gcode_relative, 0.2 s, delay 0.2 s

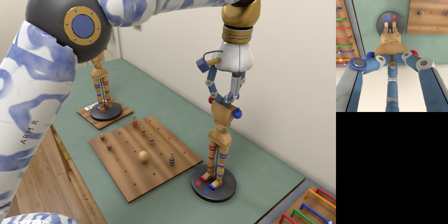R 613 44 317, 1 3 -100, 51 86 3, 7, tips 0 -10 145, 10 5 145, -11 7 145. Base. Camera 204 -283 624, 48 67 -56, 81 -59 -1

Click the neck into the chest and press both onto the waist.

G91 G1 X-0.6 Y-0.4 Z8.4 A0.0 B0.0 C0.0 S10.6
